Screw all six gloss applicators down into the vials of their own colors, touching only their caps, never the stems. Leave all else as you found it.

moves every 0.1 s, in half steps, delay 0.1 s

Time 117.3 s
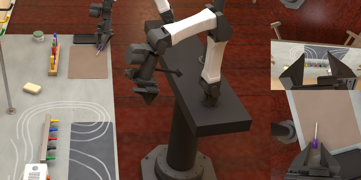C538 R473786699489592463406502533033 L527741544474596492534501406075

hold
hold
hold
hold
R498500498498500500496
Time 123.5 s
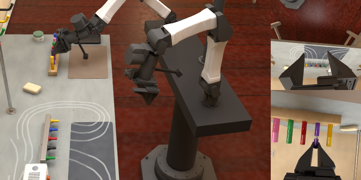C538 R420764651407535489509493401014 L527741544474596492534501406075

hold
R502510500502498498510
R496514499503496496506
R488516500
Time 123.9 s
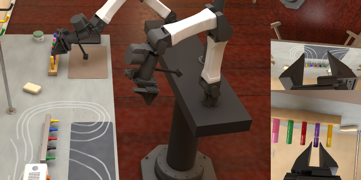C538 R419764651407535489509493401024 L527741544474596492534501406075

R483518495503496494500
R481518491
R492516478501500496500
R504514468498502498500
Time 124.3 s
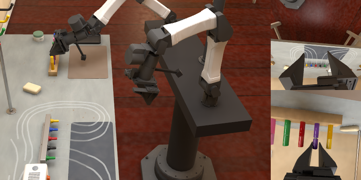C538 R417765650407535488510492401021 L527741544474596492534501406075

R514504470496502501500
R519494475493500505500
R517492495493492503500
R511492516494486501500
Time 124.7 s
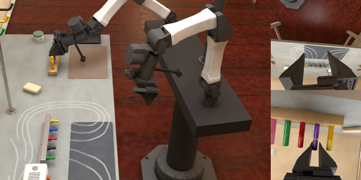C538 R417765649406534492507494400021 L527741544474596492534501406075

R500494535496486499500
R490496547498490500500
R482504533502492498500
R474514532507500495500
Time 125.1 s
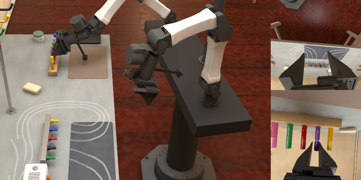C538 R418766653408535484513490401021 L527741544474596492534501406075

R462516530
R455514526511510498500
R462512518509516497500
R475510504509518497500
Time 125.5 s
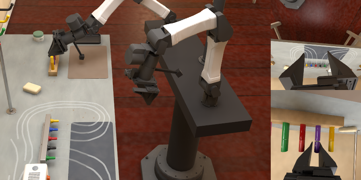C538 R414767652409536481516489402021 L527741544474596492534501406075

R490510476
R503506452504516499500
R511496447500510502500
R517488462495506505500
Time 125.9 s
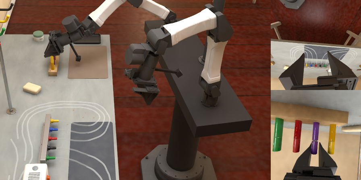C538 R411766648407535488510493401021 L527741544474596492534501406075

R532484467
R544484469
R547486474489486502500
R538486482489482502500
